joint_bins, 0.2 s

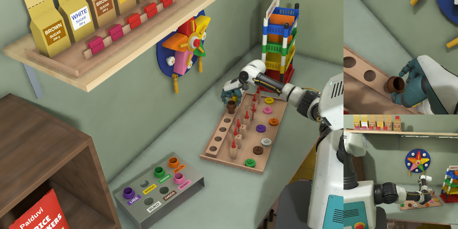R joints 22 60 66 67 -62 -21, 465 -647 88, 0 0 -100, 100 -4 0, 27, tips 15 18 124, 15 75 126, 6 44 74, -10 40 66, -21 40 59. Torso joints 355. Base. Camera 119 746 1250, 33 -69 -65, -93 -35 -10

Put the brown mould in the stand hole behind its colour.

128 127 127 127 128 127 54 128 130 128 128 125 128 128 128 128 128 128 128 128 128 128 128 128 128 128
